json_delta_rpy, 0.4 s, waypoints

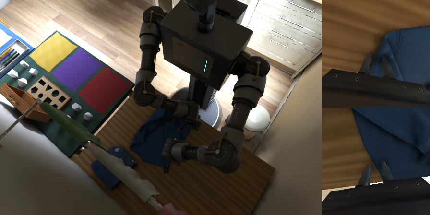R 292 139 795, -7 5 -100, -1 -100 -5, 28. L 515 162 796, 1 0 -100, -1 -100 0, 28. Base. Camera 618 267 1949, -25 -28 -93, -60 79 -8

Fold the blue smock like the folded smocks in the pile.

{"right": {"position": {"x": 0.1, "y": -3.9, "z": -2.2}, "rotation": {"roll": -0.4, "pitch": 0.3, "yaw": 0.0}, "grip": 0.20}, "left": {"position": {"x": 0.1, "y": -3.8, "z": -2.1}, "rotation": {"roll": 0.2, "pitch": 0.2, "yaw": 0.0}, "grip": 0.20}}
